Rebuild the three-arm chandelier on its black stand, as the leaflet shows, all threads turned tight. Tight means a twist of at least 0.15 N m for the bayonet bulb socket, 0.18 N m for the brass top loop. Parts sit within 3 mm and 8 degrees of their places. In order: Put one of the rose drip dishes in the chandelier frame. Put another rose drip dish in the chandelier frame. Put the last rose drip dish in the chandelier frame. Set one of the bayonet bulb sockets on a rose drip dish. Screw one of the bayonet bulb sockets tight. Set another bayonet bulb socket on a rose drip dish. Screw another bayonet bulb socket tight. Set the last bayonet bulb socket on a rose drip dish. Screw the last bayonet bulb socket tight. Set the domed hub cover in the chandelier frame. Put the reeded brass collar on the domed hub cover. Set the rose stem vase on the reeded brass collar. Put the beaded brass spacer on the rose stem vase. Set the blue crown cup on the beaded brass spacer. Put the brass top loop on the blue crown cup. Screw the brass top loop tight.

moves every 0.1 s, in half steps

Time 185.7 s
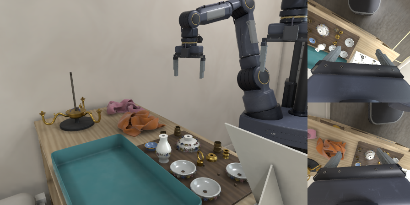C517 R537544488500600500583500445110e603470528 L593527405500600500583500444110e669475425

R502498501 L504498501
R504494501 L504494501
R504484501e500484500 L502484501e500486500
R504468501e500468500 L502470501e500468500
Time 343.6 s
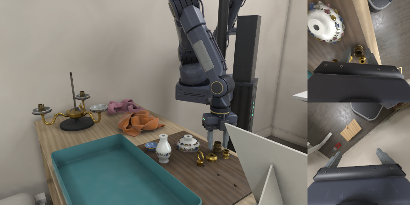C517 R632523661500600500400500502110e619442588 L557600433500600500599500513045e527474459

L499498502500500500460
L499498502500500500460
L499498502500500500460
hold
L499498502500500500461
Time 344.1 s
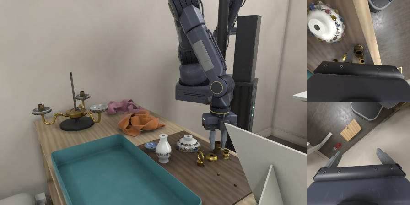C517 R632523661500600500400500502110e619442588 L557600433500600500599500513028e527474459

hold
hold
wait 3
L500476503
L500450503
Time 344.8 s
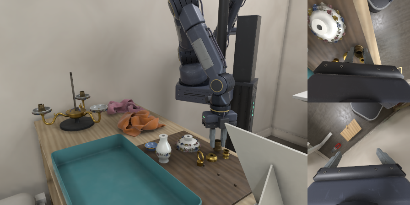C517 R632523661500600500400500502110e619442588 L557597433500600500599500513028e527472460

L500422503
L499402502
L499392502
L493394505500498500500
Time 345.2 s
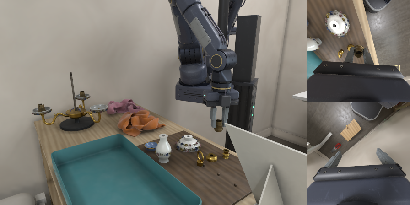C517 R632523661500600500400500502110e619442588 L557576433500600500599500514028e524460471

L468404510500486500500
L440422515501474498500
L410452521501462498500
L389482527500454500500
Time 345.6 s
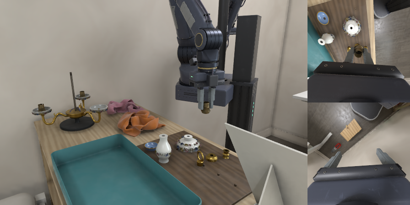C517 R632523661500600500400500502110e619442588 L542562436501600500594500535028e522449487

L379498529500450500500
L381498533500450500500
L384498539500450503500
L386498546500448503500
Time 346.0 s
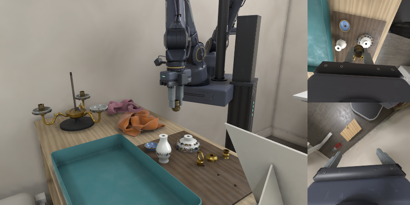C517 R632523661500600500400500502110e619442588 L516562443500600500575500566028e522445495

L390500554500448500500
L392500561500448500500
L396500564499448502500
L399498567499448502500
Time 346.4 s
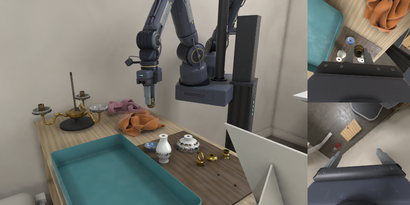C517 R632523661500600500400500502110e619442588 L493562456501600500545500589028e521444499

L397498570502448501500e487504503
L397500567502450501500
L398500566500448500500
L398500569499448502500
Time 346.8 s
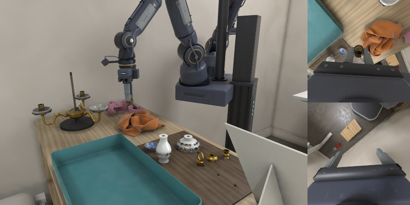C517 R632523661500600500400500502110e619442588 L471562470501600500509500600028e516446500

L399498567499450502500
L399498567502450501500
L413500557502456501500
L432502544500464500500e446518549
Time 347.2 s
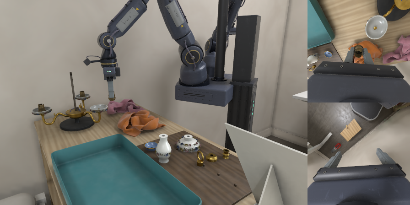C517 R632523661500600500400500502110e619442588 L451562483501600500476500597028e505450504

L442500538500470500500e439518579
L438500542499470502500e430528606
L430506546499466502500e422548628
L442518538499472502500e434556604
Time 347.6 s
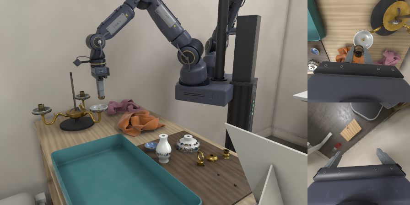C517 R632523661500600500400500502110e619442588 L437564492501600500454501589028e490456525

L465534523499484502500e454548555
L488542505502492501500e469536521
L498542499e472532515
L501528498e481522513
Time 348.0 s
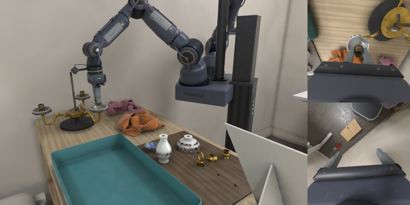C517 R632523661500600500400500502110e619443588 L434572494500600500449500586028e481465534

L503512500
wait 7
L503498500
hold
L503498500
